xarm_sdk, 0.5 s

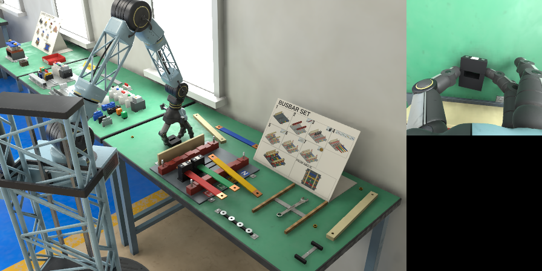R 578 -211 34, 2 14 -99, 83 -56 -6, 51, tips 0 -42 175, 30 95 176, 0 32 178, -30 95 176. Base. Camera -1123 -823 1066, 84 23 -49, 24 -97 -4
arm.set_servo_cartesian([577.5, -211.3, 33.9, -176.5, -7.6, 55.3])
arm.set_gripper_position(285)
arm.move_thumb(0.0, -42.4, 175.3)
arm.move_index(30.3, 95.1, 176.3)
arm.move_middle(0.0, 32.0, 178.0)
arm.move_ring(-30.3, 95.2, 176.4)
base.move(0.0, 0.0, 0.0)

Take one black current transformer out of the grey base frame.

arm.set_servo_cartesian([583.4, -201.4, 36.1, -176.6, -7.7, 55.4])
arm.set_gripper_position(204)
arm.move_thumb(0.0, -18.1, 169.6)
arm.move_index(30.3, 95.0, 176.3)
arm.move_middle(0.0, -7.2, 162.0)
